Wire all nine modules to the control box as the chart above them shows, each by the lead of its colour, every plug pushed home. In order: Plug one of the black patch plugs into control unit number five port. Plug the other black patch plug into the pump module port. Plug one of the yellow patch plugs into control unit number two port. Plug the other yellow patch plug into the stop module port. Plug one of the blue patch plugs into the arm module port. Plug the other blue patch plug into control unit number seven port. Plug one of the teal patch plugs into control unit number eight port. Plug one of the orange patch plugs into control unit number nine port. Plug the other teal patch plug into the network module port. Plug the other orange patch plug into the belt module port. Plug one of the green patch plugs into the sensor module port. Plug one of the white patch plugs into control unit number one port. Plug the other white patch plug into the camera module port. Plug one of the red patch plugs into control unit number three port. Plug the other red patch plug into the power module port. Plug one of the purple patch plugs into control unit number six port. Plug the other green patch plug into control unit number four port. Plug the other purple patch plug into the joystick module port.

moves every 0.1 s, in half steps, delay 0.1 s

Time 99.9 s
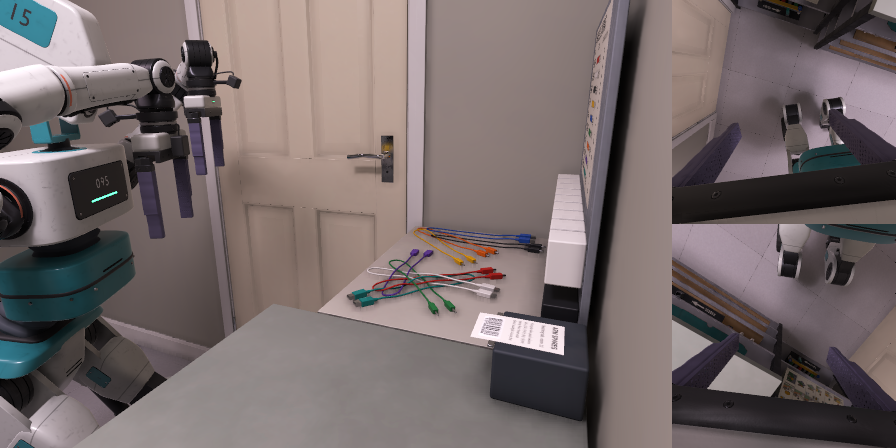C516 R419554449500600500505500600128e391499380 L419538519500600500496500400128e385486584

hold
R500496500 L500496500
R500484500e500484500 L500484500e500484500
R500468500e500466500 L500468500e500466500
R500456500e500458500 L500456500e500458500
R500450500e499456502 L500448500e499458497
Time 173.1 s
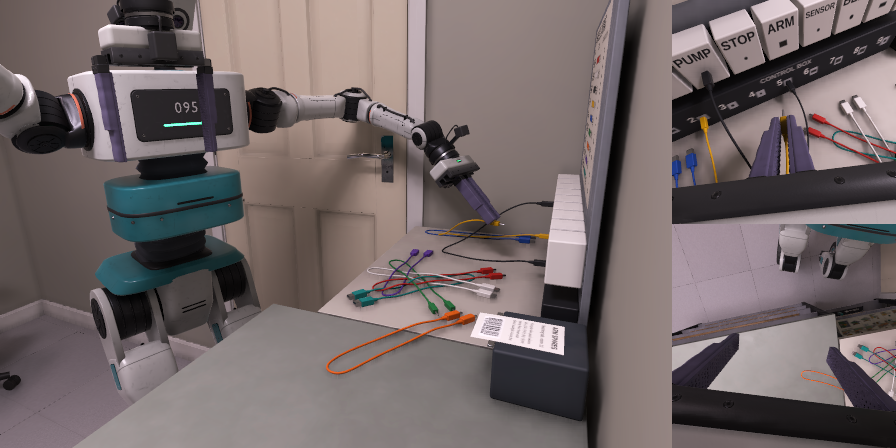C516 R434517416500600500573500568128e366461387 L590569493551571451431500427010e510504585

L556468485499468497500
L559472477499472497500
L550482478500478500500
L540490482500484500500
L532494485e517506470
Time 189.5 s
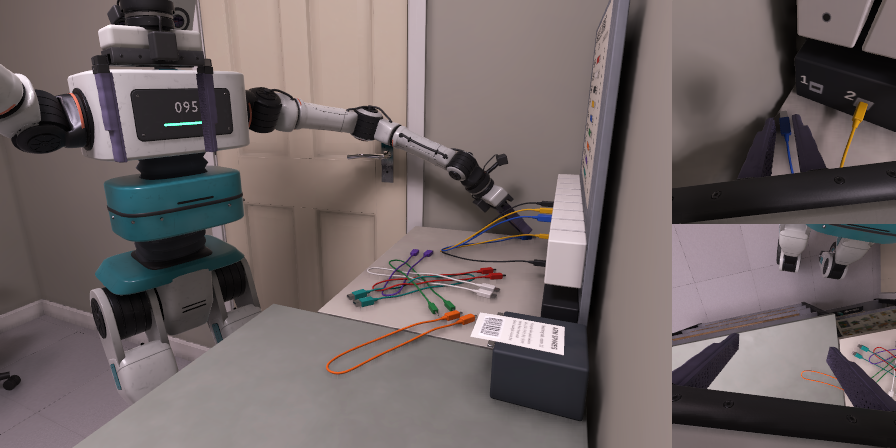C516 R434517416500600500573500568128e366461387 L627592539570571509513500401025e519516569

L506514500
hold
hold
L499498502500500500475
hold
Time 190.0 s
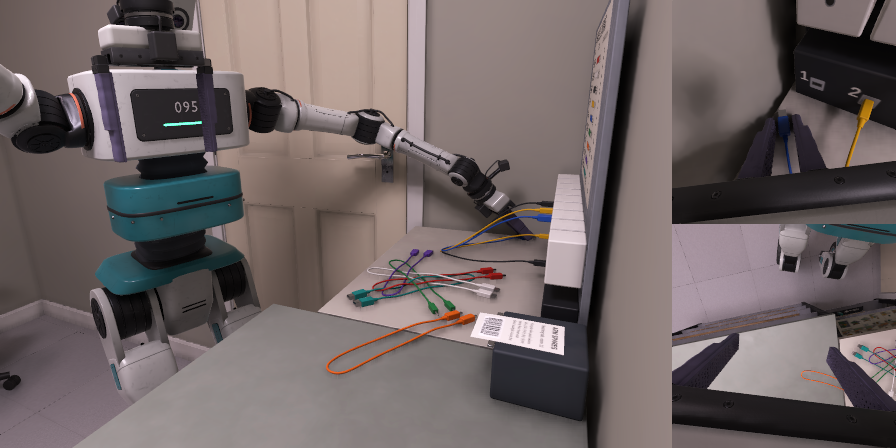C516 R434517416500600500573500568128e366461387 L628595539570571509513500401025e520518567

L500500500
hold
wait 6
L501500498
hold
hold
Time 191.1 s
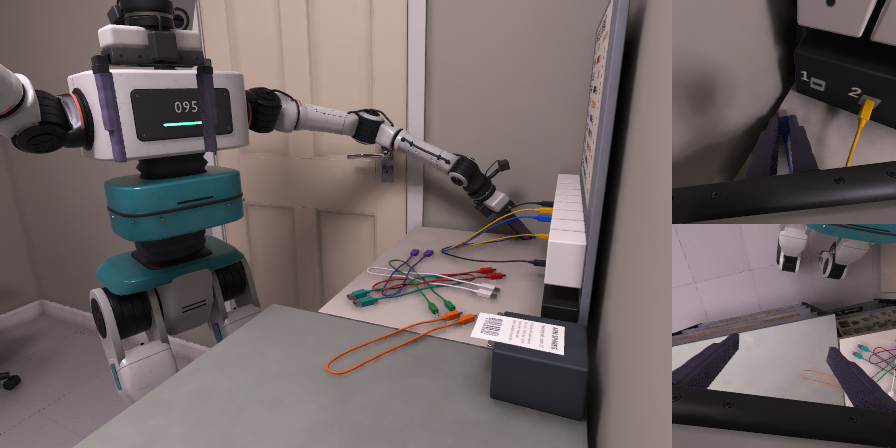C516 R434517416500600500573500568128e366461387 L628595539570571509513500401015e520518567

hold
L494478504
L489452506
L486434507500502500500
L487426505500506500500
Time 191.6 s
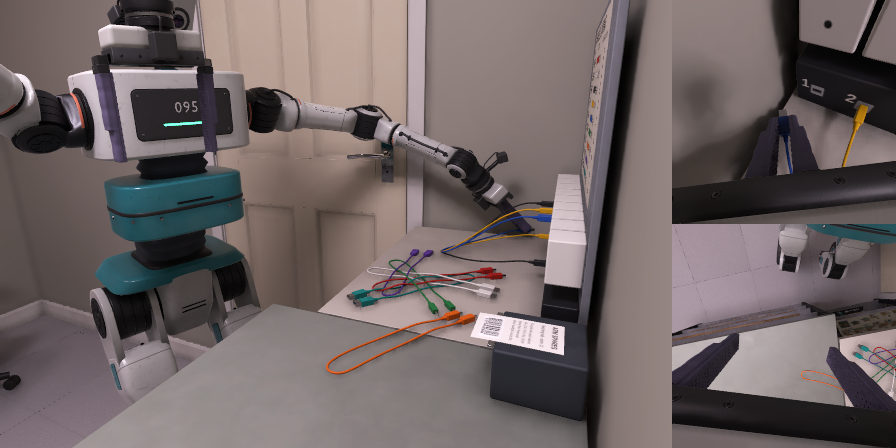C516 R434517416500600500573500568128e366461387 L626588539571570509512500401015e519516570

L487412505499508502500
L485402505499510502500
L483398499500510500500
L477402488500510500500
L465426459502512501500
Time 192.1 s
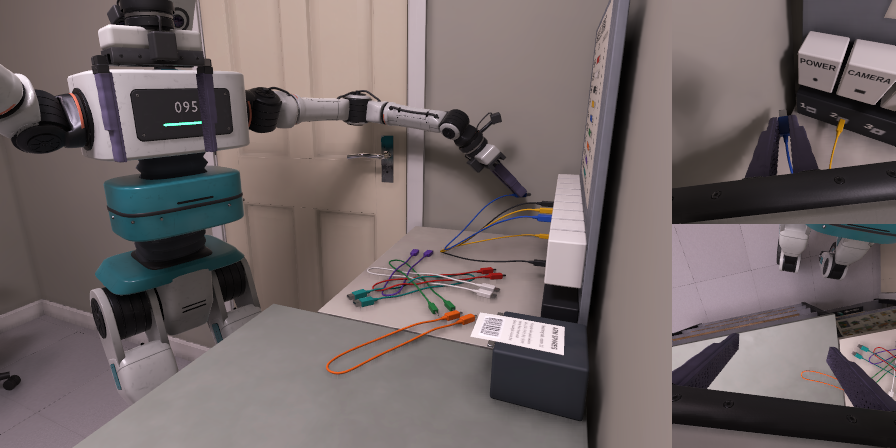C516 R434517416500600500573500568128e366461387 L622562540571570503504500400015e513506580

L452452432500512500500
L447478415500510500500
L445494408500510500500
L447502404500510500500
L446502406499510502500
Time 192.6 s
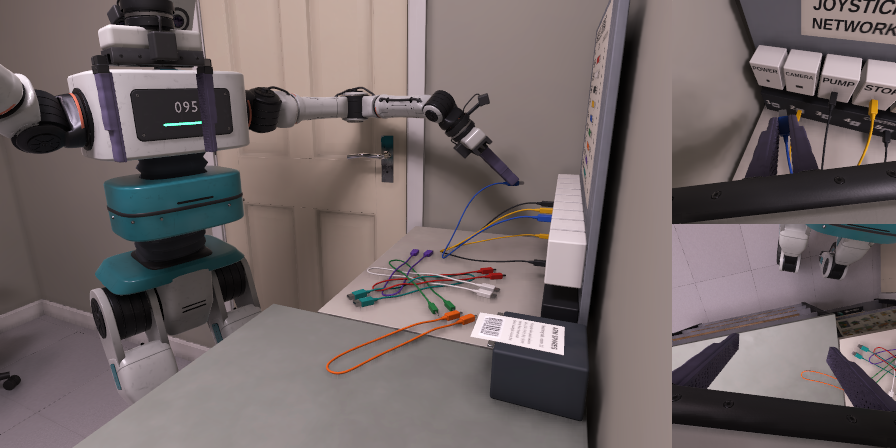C516 R434517416500600500573500568128e366461387 L608553520571570496494500400015e512504582

L446502406499510502500
L446500406500510500500
L446500406500510500500e524514462
L445500408500512500500e525512456
L445500408500512500500e525516450
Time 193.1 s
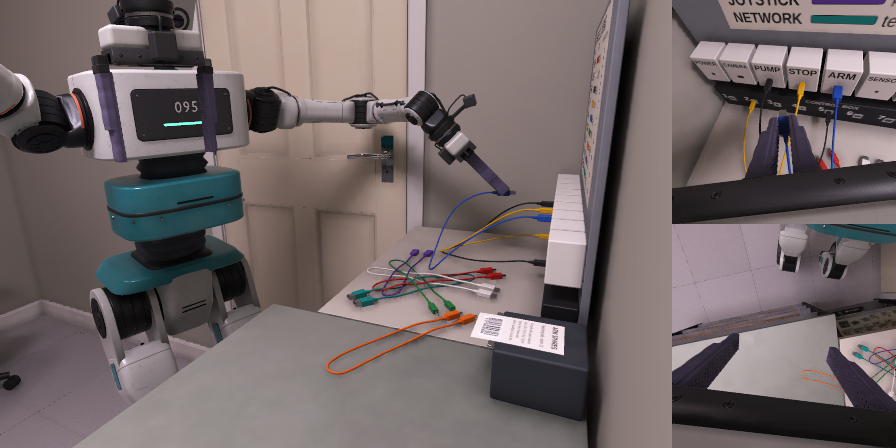C516 R434517416500600500573500568128e366461387 L592553494570571489484500401015e518509573

L444502405500510500500e527518442
L444500405500510500500e525514439
L445500408499510502500
L445502408499510502500
L445508408500512500500
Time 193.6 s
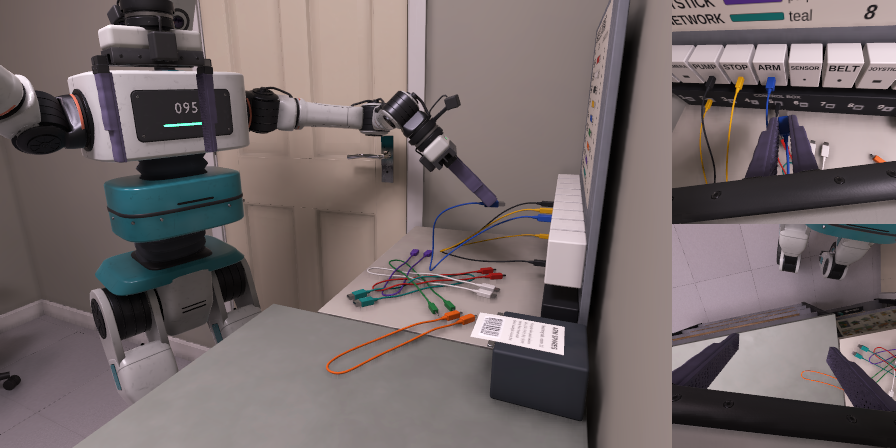C516 R434517416500600500573500568128e366462387 L576553468568571482474500403015e525513557

L453534420500512500500
L463562437498512499500
L479586463498512499500
L494600484500512500500
L508598490500512500500e492526508
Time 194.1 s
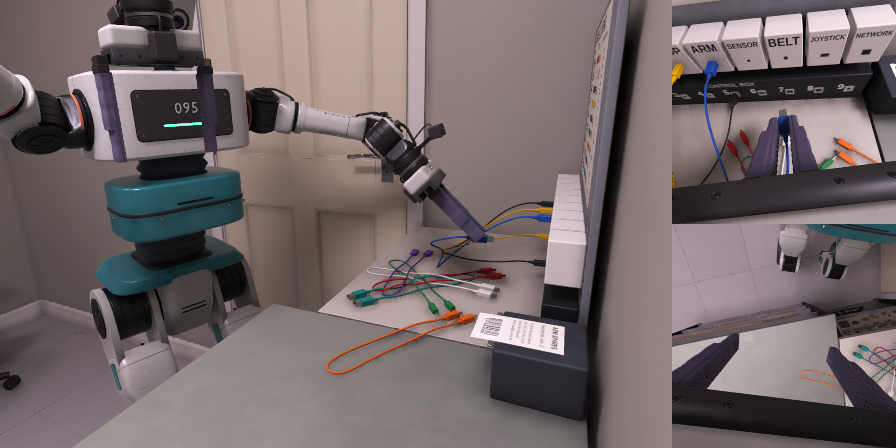C516 R434517416500600500573500568128e366461387 L567569451566571475464500407015e526521543

L522588488498512499500e494518504
L546560478498510499500
L565532469498508499500
L563514468500506500500
L552506474500506500500
